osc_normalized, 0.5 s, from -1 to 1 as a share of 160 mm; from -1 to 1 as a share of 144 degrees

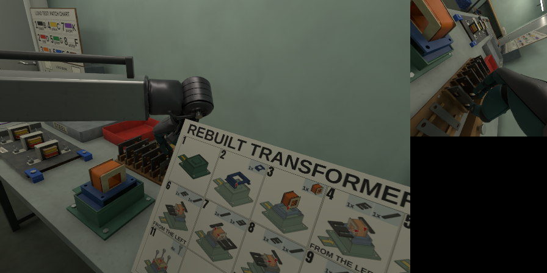R 635 -427 97, 34 1 -94, -1 100 1, 20, tips 15 30 122, 24 65 123, 6 65 123, -9 31 79, -18 32 70. Base. Camera 217 -779 402, 79 45 -42, 53 -84 8

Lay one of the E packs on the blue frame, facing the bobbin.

[0.002, 0.013, -0.069, 0.000, 0.000, 0.000, 0.57, 0.000, 0.000, 0.000, 0.000, 0.000, 0.000, 0.000, 0.000, 0.000, 0.000, 0.000, 0.000, 0.000, 0.000, 0.000, 0.000, 0.000, 0.000]
